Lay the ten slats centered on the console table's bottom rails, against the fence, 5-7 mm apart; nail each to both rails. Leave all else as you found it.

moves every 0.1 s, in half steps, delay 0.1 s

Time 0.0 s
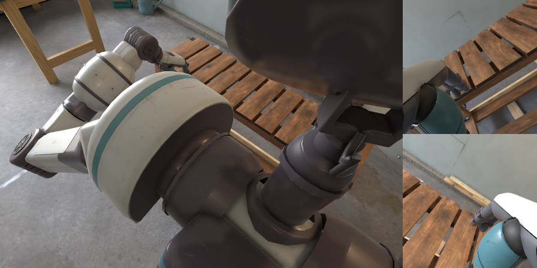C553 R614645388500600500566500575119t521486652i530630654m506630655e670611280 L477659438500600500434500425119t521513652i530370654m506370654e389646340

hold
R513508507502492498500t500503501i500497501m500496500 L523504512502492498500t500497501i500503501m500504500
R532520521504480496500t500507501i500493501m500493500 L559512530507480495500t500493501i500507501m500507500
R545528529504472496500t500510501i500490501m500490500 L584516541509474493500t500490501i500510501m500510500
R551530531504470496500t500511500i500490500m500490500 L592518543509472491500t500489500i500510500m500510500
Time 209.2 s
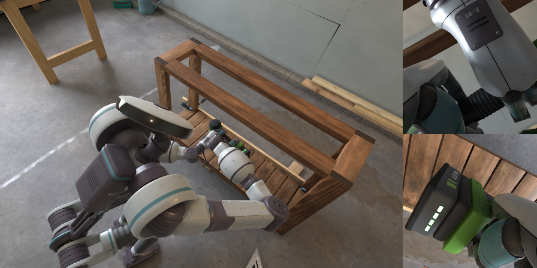C553 R569786461573515567483599496000t519568646i530577652m506575653e585741333 L547792474567541561472591470014t525469653i524427652m509444578e388795449

R472500600498486500500e480496580 L469494591502488500500
R472500602498486500500e476496580 L469496591500488500500
R472500602498486502500e474494578 L469496591500490500500
R472500602498486502500e472492574 L469496591502490500500
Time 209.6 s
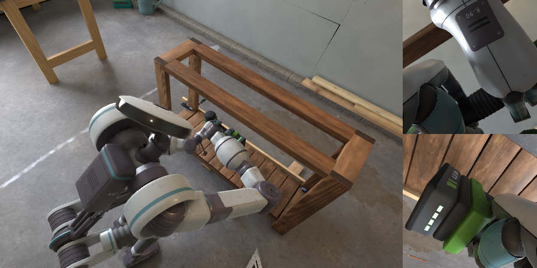C553 R564787480568514572485599496000t520568646i530576652m506575653e580741351 L541793492563541566475591468014t525469653i524427652m509444578e384791456

R472498600500486500500e468490575 L469494591502490500500
R470498601500486500500e466488575 L469496591500490502500
R470498601498486500500e462486577 L469496591500488502500
R472498602498486500500e456488578 L469496591500488500500
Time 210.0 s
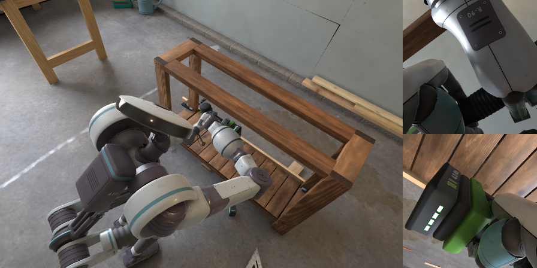C553 R558789503561513578485599496000t520568646i530577652m506575653e572741367 L535795513558540571477592467013t525469653i524427652m509444578e381786462

R470498601498486500500e451494571 L469494591500490500500
R470498601498486500500i499488497e439514564 L469494589500490502500
R470498601498486500500e433514564 L469496589500490502500
R473500592500486500500t505511495e441496564 L471498584500490500500
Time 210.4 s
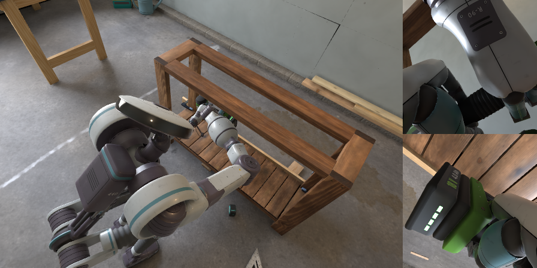C553 R551791529553512584486599495000t520568646i530577653m506575653e560742383 L527797537551540576481592465013t525469653i524427652m509444578e381783466

R487510551i499487496e466496535 L489508545
R506522505498496500500e494506501 L508518503
R516526482t505511494i499486496e510508485 L516524480
R516518483e510506485 L516518482
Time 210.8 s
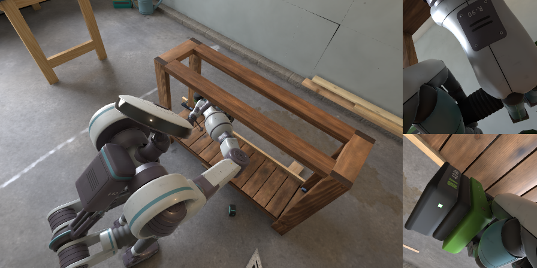C553 R548794541549511587487599495000t520568646i530577653m506575653e551743391 L524800548548540578483592464013t524469653i524427652m509444578e383783468

R511510487e507504489 L512514485
R509508489e507502491 L509518487
R505502492e506496497 L505514490
R502494496e506492499
